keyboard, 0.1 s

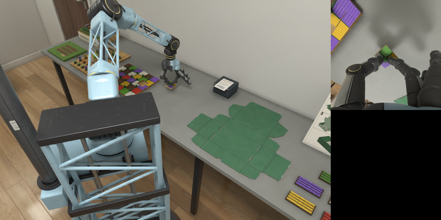R 13 927 1321, 0 100 0, 100 0 4, 9, tips 0 -19 175, 30 118 163, 0 14 177, -30 119 162. Base. Camera 999, -2 66 75, 100 2 0

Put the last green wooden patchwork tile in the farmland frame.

> a24 w9 x9 index 0 -2 1 ring 0 -3 2
